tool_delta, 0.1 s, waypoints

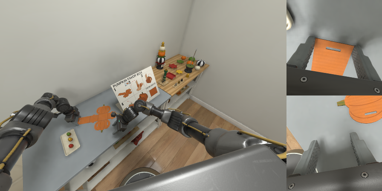R -211 669 303, -65 74 -15, -23 0 97, 54. L -533 706 390, 0 100 0, -21 0 98, 65. Base. Camera 718, 0 72 69, 100 0 0

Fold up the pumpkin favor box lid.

R500501501499500501500 L501500504500499498498 B500500499
